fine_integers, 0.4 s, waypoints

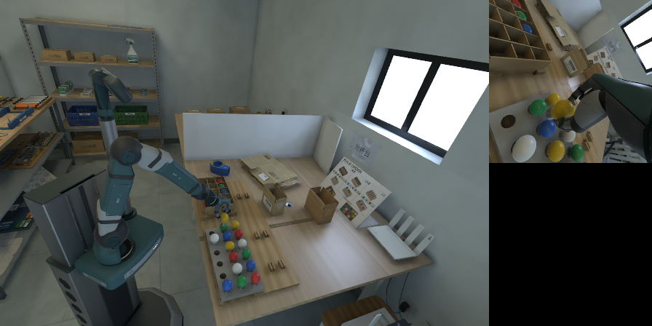R 348 389 923, 19 -2 -98, 42 91 6, 25, tips 16 19 124, 15 73 126, 6 44 63. Base. Camera 692 -426 1761, -27 82 -51, 93 37 10
34839,38869,92313,6402,28796,361,2480,1554,1908,12449,1516,7334,12553,642,4443,6270,0,0,0

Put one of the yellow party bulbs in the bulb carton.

28234,54714,92112,2802,29430,693,927,1588,2683,12349,1603,6512,12434,643,4445,6260,-15,0,0
